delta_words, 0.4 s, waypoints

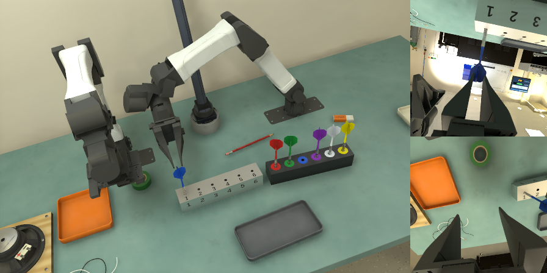R -306 703 587, 1 100 0, 96 -1 28, 75. L -168 724 634, 24 34 -91, 97 0 26, 19. Camera 869, -9 70 70, 99 13 0

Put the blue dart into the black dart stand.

R right 0 L right 2 down 2 near 15 tipaway 0 close 1
